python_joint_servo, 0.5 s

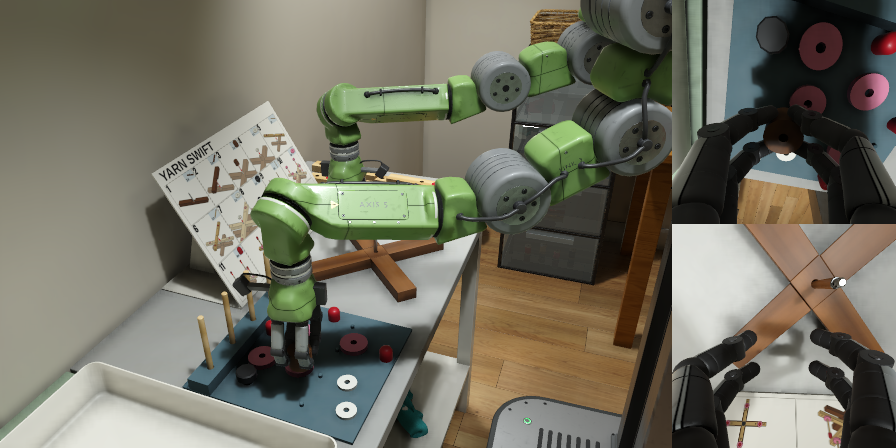R joints -22 17 45 28 38 -113 -33, 556 2 68, -4 1 -100, -3 100 1, 51, tips 18 -34 147, 18 34 146, -18 34 146, -18 -34 146. L joints 28 -1 53 45 40 -119 112, 489 415 66, 1 0 -100, 16 -99 0, 8, tips 20 10 145, 18 -14 145, -18 -14 145, -18 13 145. Torso joints 755. Base. Camera 143 1050 703, 34 -80 -49, -93 -36 -5
right.servo_j([-0.387, 0.302, 0.792, 0.485, 0.662, -1.964, -0.573])
right.gripper.move(0.051)
right.move_thumb(0.018, -0.034, 0.147)
right.move_index(0.018, 0.034, 0.146)
right.move_middle(-0.018, 0.034, 0.146)
right.move_ring(-0.018, -0.034, 0.146)
left.servo_j([0.487, -0.024, 0.928, 0.792, 0.703, -2.078, 1.952])
left.gripper.move(0.008)
left.move_thumb(0.020, 0.010, 0.145)
left.move_index(0.018, -0.014, 0.145)
left.move_middle(-0.018, -0.014, 0.145)
left.move_ring(-0.018, 0.013, 0.145)
torso.move(0.755)
base.move(0.000, 0.000, 0.000)

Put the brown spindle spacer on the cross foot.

right.servo_j([-0.309, 0.295, 0.803, 0.480, 0.670, -1.959, -0.272])
right.gripper.move(0.052)
right.move_index(0.018, 0.034, 0.147)
right.move_ring(-0.018, -0.035, 0.146)
left.servo_j([0.282, -0.375, 1.212, 1.011, 0.863, -2.335, 2.156])
left.gripper.move(0.000)
left.move_thumb(0.017, -0.008, 0.136)
left.move_index(0.020, 0.015, 0.129)
left.move_middle(-0.016, 0.015, 0.129)
left.move_ring(-0.017, -0.016, 0.129)
torso.move(0.756)
